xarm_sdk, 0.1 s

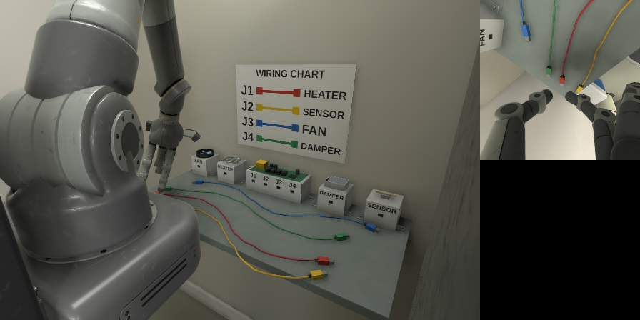R 515 359 127, 7 36 -93, -88 -42 -23, 23, tips 0 -26 176, 30 120 161, 0 20 177, -30 120 161. Base. Camera -107 -310 467, 81 48 -35, 50 -87 -2
arm.set_servo_cartesian([515.0, 359.2, 126.6, -166.3, 16.7, -60.4])
arm.set_gripper_position(129)
arm.move_thumb(0.0, -26.2, 175.8)
arm.move_index(30.3, 120.1, 161.1)
arm.move_middle(0.0, 20.2, 177.2)
arm.move_ring(-30.3, 120.1, 161.1)
base.move(0.0, 0.0, 0.0)

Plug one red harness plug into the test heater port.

arm.set_servo_cartesian([516.2, 375.4, 102.1, -171.3, 13.8, -52.7])
arm.set_gripper_position(138)
arm.move_thumb(0.0, -25.2, 175.6)
arm.move_index(30.3, 123.1, 158.1)
arm.move_middle(0.0, 22.2, 177.8)
arm.move_ring(-30.3, 123.1, 158.1)
base.move(-0.3, 0.0, 0.0)
